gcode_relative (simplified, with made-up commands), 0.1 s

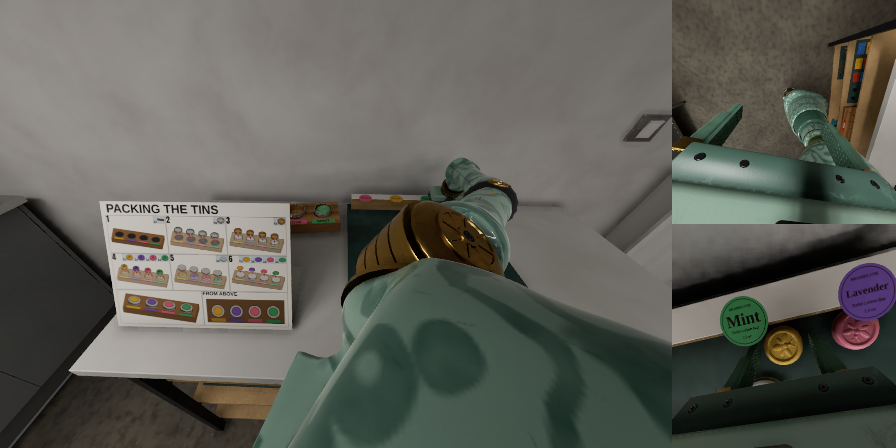R -37 -870 33, 11 -32 -94, -95 -31 -1, 67. L 360 309 330, 0 0 -100, 0 -100 0, 110. Base. Head -70 39. Camera 85 -81 537, 27 -73 -63, -94 -34 0

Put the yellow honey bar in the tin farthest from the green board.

T1 G91 G1 X0.1 Y0.1 Z-0.6 A0.0 B0.0 C0.0 S48.5
